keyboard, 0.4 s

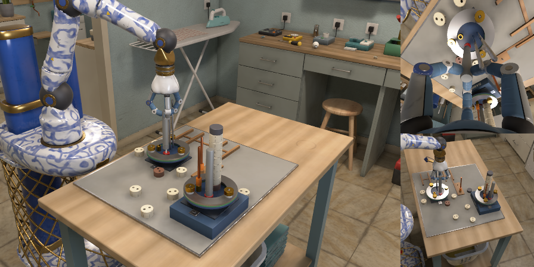R -108 519 1164, -2 100 0, 95 1 -31, 16, tips 0 -16 131, 13 7 130, -14 8 131. Base. Camera 1538, 1 45 90, 100 -1 0

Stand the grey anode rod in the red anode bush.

> a1 f3 w1 x15
